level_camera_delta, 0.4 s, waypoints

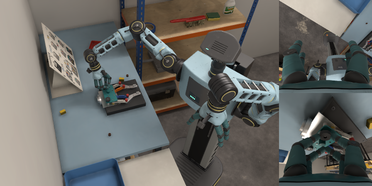R -173 1279 1137, 36 91 -22, 52 0 86, 22, tips 19 -19 130, 19 19 130, -19 5 126, -19 -6 126. L 259 843 555, 0 100 0, -74 0 67, 112, tips 19 66 131, 19 -66 131, -19 -66 131, -19 66 131. Base. Camera 1375, 2 76 65, 100 -2 0

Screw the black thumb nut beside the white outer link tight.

R485500493498630499485t500512496i500481493m500491496r500509496 L500500500 B500500500
